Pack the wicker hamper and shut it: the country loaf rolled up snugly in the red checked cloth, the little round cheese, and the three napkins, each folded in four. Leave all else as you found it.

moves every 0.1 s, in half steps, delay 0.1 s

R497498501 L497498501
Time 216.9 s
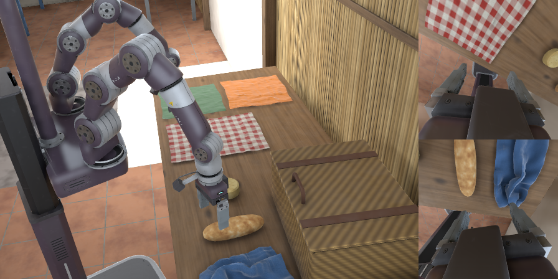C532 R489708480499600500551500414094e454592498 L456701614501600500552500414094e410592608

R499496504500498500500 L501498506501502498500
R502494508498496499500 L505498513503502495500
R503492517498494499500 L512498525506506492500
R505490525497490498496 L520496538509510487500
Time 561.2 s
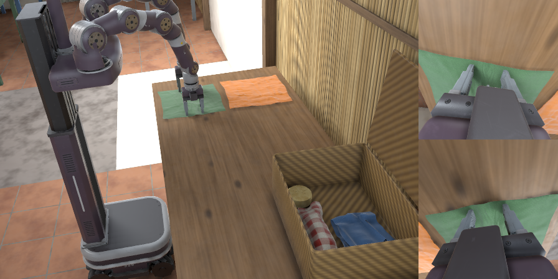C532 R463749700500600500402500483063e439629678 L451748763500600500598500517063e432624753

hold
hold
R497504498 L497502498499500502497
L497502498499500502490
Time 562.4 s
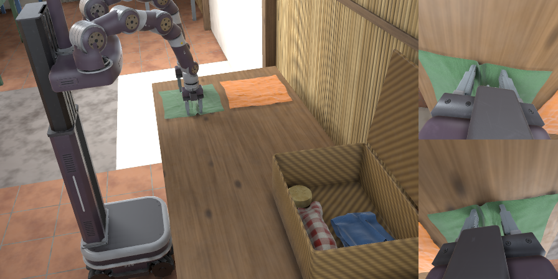C532 R463749700500600500402500483049e439629678 L451748764500600500598500517049e431624753

L498502496500498500497
L498502496502498501490
L497502498501500503500
L497502498499502502509
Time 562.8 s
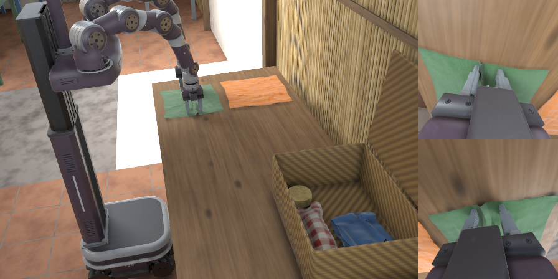C532 R463749700500600500402500483049e439629678 L451748763500600501598500518039e432624753

hold
R497504498500500500493 L498502499500500500494
hold
L497502498499500502497
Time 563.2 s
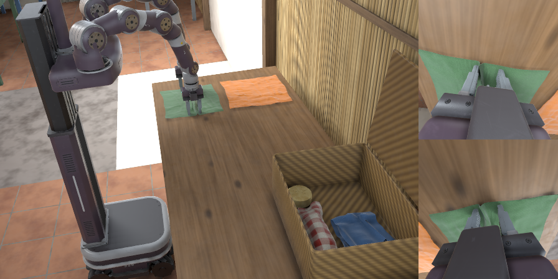C532 R463749700500600500402500483042e439629678 L451748764501600501598499517042e432624753

hold
hold
hold
R498504496500500500493 L497502498500500500495
hold
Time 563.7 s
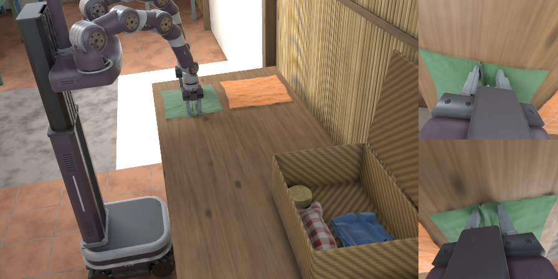C532 R463749700500600500402500483042e439629678 L451748764500600500598500517040e432624753

hold
R498504499502500501497
hold
hold
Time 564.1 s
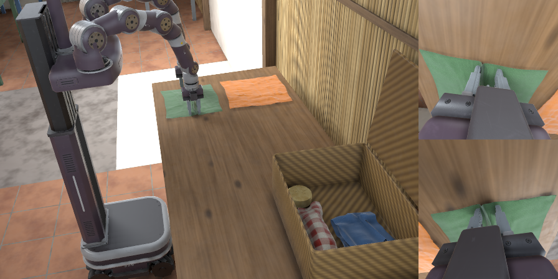C532 R463749700500600500402500483032e439629678 L451748764501600500598499517035e432624753

hold
hold
hold
R498504496500500500503
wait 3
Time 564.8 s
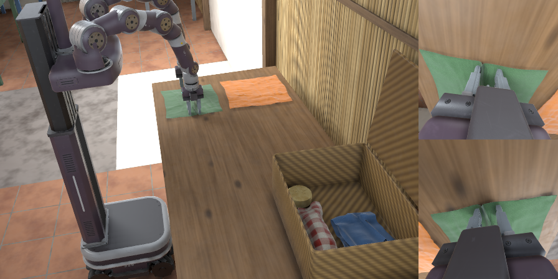C532 R463749700500600500402500483035e439629678 L451748764501600500598499517035e432624753

hold
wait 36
R497504498500500500493 L498502496499498502493
hold
L497502498500500500497
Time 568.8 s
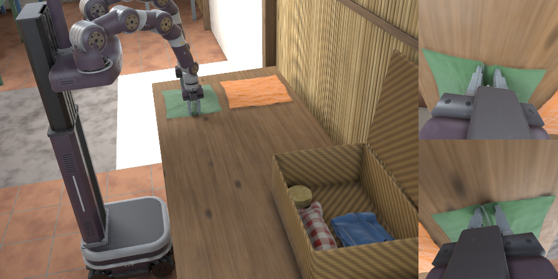C532 R463749700500600500402500483028e439629678 L451748764500600500598500518028e432624753

R498504496500500500497
hold
hold
R498504496500500500495 L497502498499500502495
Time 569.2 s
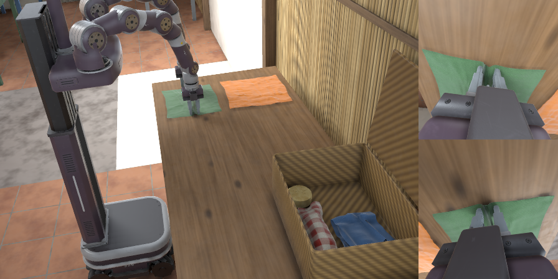C532 R463749700500600500402500483025e439629678 L451748764501600500598499518025e432624753

hold
hold
hold
R497504498500500500493 L497502498500500500493
hold
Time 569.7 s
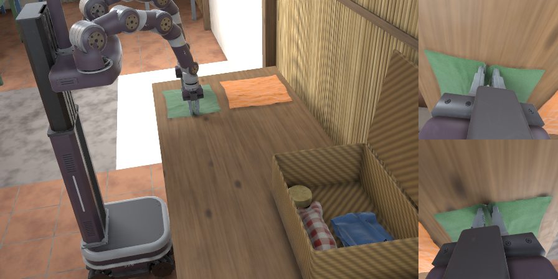C532 R463749700500600500402500482013e439629678 L451748764501600500598499518014e432624753

R498504496502500501497 L497502498501500503497
hold
R498504496500500500495 L498502496500500500494
R498504496500500500495 L497502498500500500494
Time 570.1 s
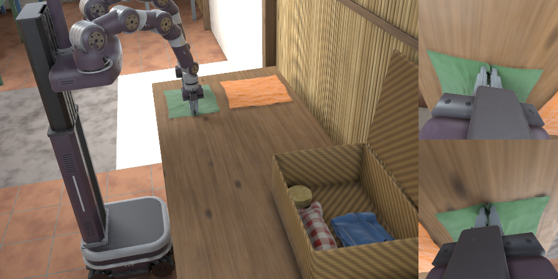C532 R463749700500600500402500482011e439629678 L451748764500600500598500517011e432624753

L497502498
hold
hold
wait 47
R497496498 L497496498
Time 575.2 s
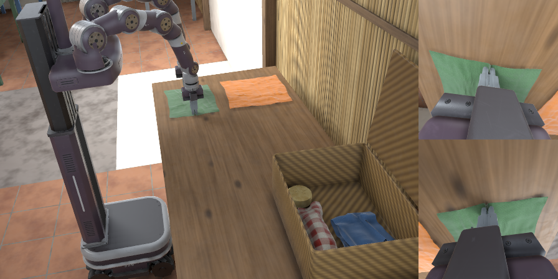C532 R463749700500600500402500482003e439629678 L451748764500600501598500517003e432624753

R497488498 L497488498
R498474499499500502500 L497474498499500502500
R497462498 L495462497
R495454497501500503500 L495454497501500503500
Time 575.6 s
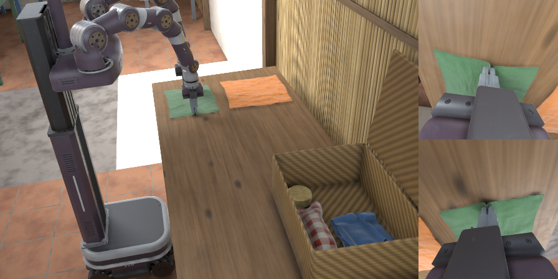C532 R463745700499600500402499482003e439627678 L451744763499600500598501517003e432622753

R493450495499500504500 L495450497499500504500
R495448497499500504500 L497448498499500504500
R495448497499500504500 L497448498499500504500
R495450497499500504500 L496452499499500504500
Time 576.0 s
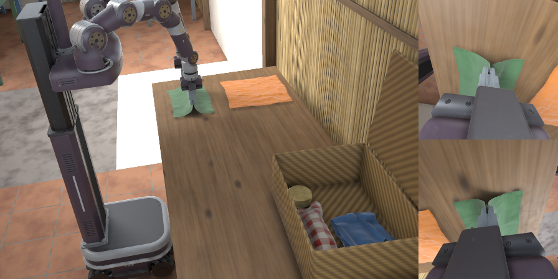C532 R462733700496600500402496482003e439614677 L450732763496600500598504517003e431610752

R492454497499500504500 L494454498499500504500
R488456496498500506500 L488454496498500506500
R480456494498500506500 L483454496498500506500
R476454493498500506500 L477454494500500507500
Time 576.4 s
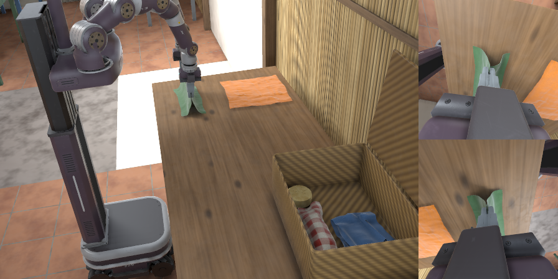C532 R460724700493600499402493483003e438605677 L448723763493600499598507517003e429601751

R471456492499500509500 L473454493500500507500
R469458493499500509500 L469454493499500509500
R467460492499500509500 L466458493499500509500
R462466491499500509500 L464466492499500509500
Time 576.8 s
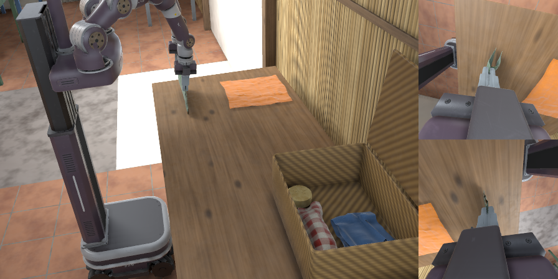C532 R454716699488599498402488483003e436599676 L443714762488599498598512517003e427594750

R462474491499500509500 L464472492499500509500
R462482491497500508500 L463480494499500509500
R460488492497500508500 L460486492499500509500
R454492490498500510500 L454492490499500509500
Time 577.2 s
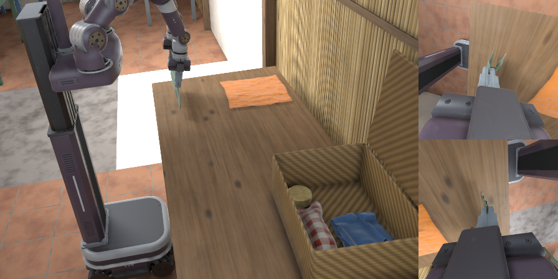C532 R447711697482598497403482483003e434593675 L435709761482598497597518517003e424588750

R449492489499500512500 L449492489498500510500
R445492489499500512500 L445492489499500512500
R445492489499498509500 L446492490500500510500
R449494489499500509500 L449492489499500509500
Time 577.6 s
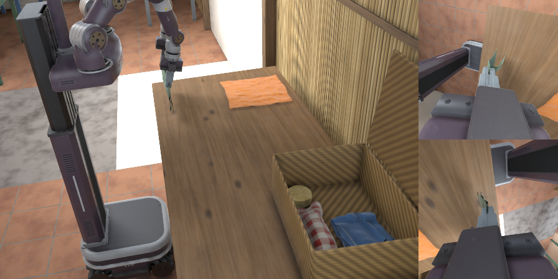C532 R436709695475597496405475483003e431590676 L424708759475597496595525517003e421586750

R458496490499500509500 L455494491499500509500
R467498492 L466496493
R477498494499500504500 L479496495499500504500
hold
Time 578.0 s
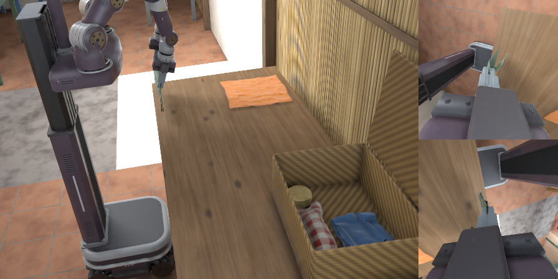C532 R427709694470595495406470483003e428589677 L416707757470595495594530517003e419585751

L495498497
hold
hold
R497498498
